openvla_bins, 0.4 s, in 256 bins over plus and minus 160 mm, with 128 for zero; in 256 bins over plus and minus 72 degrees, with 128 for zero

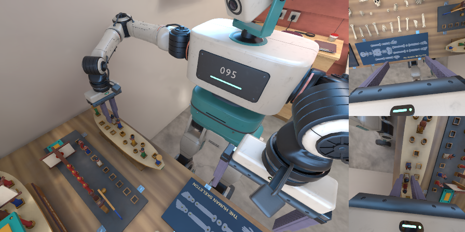R -282 8 750, -2 71 71, -63 54 -56, 27. L 153 183 353, -3 69 72, -78 -47 42, 128. Base. Camera 644, 3 -69 -72

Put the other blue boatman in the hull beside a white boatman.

128 123 122 128 128 128 65 128 128 128 128 128 128 255 128 128 128
